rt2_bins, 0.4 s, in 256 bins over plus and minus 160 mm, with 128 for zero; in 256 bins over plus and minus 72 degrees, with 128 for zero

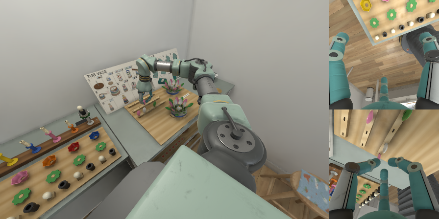R 535 -407 145, 7 15 -99, -99 14 -5, 19, tips 0 -17 146, 16 9 146, -14 9 146. L 554 333 340, 0 0 -100, 0 -100 0, 142, tips 0 82 147, 71 -41 147, -71 -41 147. Base. Head -51 45. Camera 78 -64 613, 45 -55 -70, -77 -63 0

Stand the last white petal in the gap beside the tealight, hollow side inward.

0 127 128 98 128 125 128 222 128 128 128 128 128 128 128 128 128 128 128 128 128 128 128 0 128 128 128 128 128 128 128 128 128 128 128 128 128 128
